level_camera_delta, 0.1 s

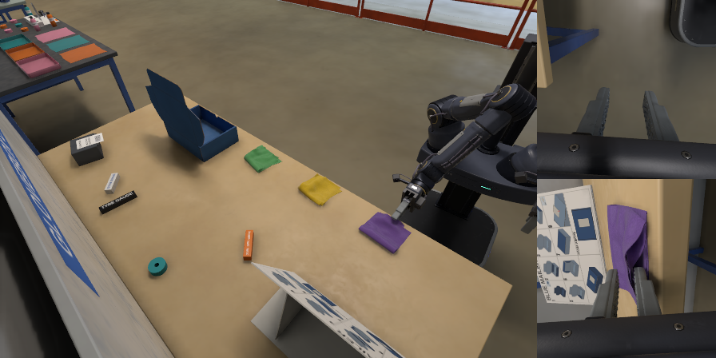R 383 851 646, -69 29 -66, 21 96 20, 16. L 717 763 537, 0 100 0, 71 0 70, 36. Base. Camera 1675, -4 70 71, 100 6 0

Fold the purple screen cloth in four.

R499498499500500500500 B500500500
